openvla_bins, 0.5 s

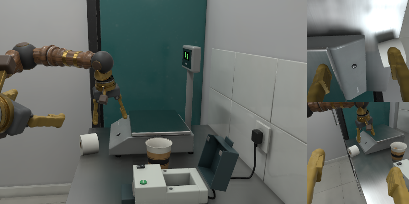R -245 13 570, 11 -4 99, 89 44 -9, 100. L -156 56 994, 4 89 46, -95 18 -26, 92. Camera 1376, 1 -97 -24

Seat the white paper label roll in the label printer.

128 128 128 128 128 128 255 77 129 154 134 106 143 233
